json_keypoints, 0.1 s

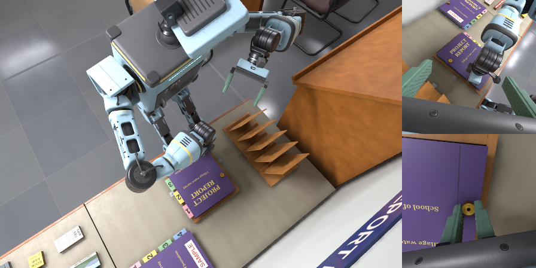R 348 -93 52, 1 0 -100, -16 99 0, 18. L 383 56 401, 20 -74 -65, -94 -34 8, 110. Base. Camera 672 -401 1195, -32 28 -90, 69 72 -2
{"right": {"points": [346.9, -92.9, 171.6, 350.8, -112.0, 51.6, 344.6, -74.4, 51.5]}, "left": {"points": [358.7, 143.9, 478.0, 322.2, 33.8, 406.0, 444.2, 77.4, 395.0]}, "base": [0.0, 0.0, 0.000]}

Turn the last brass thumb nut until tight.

{"right": {"points": [347.1, -91.6, 171.6, 341.4, -108.6, 51.6, 353.8, -75.6, 51.5]}, "left": {"points": [358.7, 144.1, 477.9, 322.2, 34.0, 405.9, 444.2, 77.6, 394.8]}, "base": [-0.1, -0.1, 0.000]}
